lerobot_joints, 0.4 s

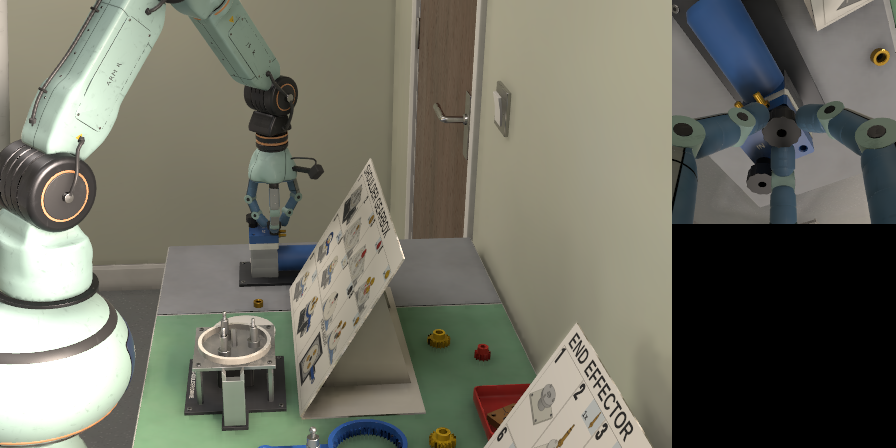R joints -24 26 111 -4 37 -167, 413 185 122, 0 0 -100, -97 -23 0, 22, tips 0 -20 147, 15 9 146, -18 9 147. Torso joints 302. Base. Camera -162 -1460 878, 36 84 -40, 92 -39 0
{"j1.pos": -23.6, "j2.pos": 26.4, "j3.pos": 111.3, "j4.pos": -3.8, "j5.pos": 37.0, "j6.pos": -166.6, "grip.pos": 16, "thumb_x.pos": 0.0, "thumb_y.pos": -20.1, "thumb_z.pos": 146.6, "index_x.pos": 15.3, "index_y.pos": 8.9, "index_z.pos": 146.3, "middle_x.pos": -17.5, "middle_y.pos": 9.3, "middle_z.pos": 146.9, "t1.pos": 301.7, "forward.pos": 0.0, "left.pos": 0.0, "turn_left.pos": 0.0}

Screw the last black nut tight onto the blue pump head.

{"j1.pos": -23.5, "j2.pos": 26.3, "j3.pos": 111.5, "j4.pos": -3.7, "j5.pos": 36.8, "j6.pos": -122.5, "grip.pos": 5, "thumb_x.pos": 0.0, "thumb_y.pos": -11.0, "thumb_z.pos": 143.2, "index_x.pos": 5.8, "index_y.pos": 4.1, "index_z.pos": 141.6, "middle_x.pos": -5.5, "middle_y.pos": 2.8, "middle_z.pos": 141.1, "t1.pos": 301.8, "forward.pos": -0.1, "left.pos": 0.2, "turn_left.pos": 0.0}
